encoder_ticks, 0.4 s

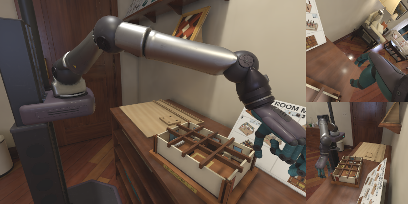R joints 67 68 34 40 121 -49 -134, 468 -651 222, 0 -1 -100, 19 -98 1, 51, tips 15 14 124, 24 79 126, 6 80 126, -10 40 66, -21 39 59. Torso joints 694. Base. Camera 71 -766 460, 46 83 -32, 88 -48 2
2806,2820,2435,2504,3427,1490,528,51,15,14,124,24,79,126,6,80,126,-10,40,66,-21,39,59,694,0,0,2048

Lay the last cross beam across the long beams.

done
